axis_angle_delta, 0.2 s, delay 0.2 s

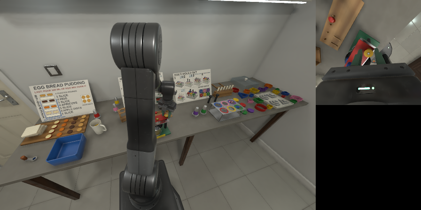R 398 -219 151, 0 1 -100, -72 -69 0, 36. Base. Camera -87 -24 685, 74 -20 -65, -27 -96 0

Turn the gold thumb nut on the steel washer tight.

position: 0.0 0.1 0.0; rotation: 0.00 0.00 1.00 50.9
base: 0.0 0.0 0.0
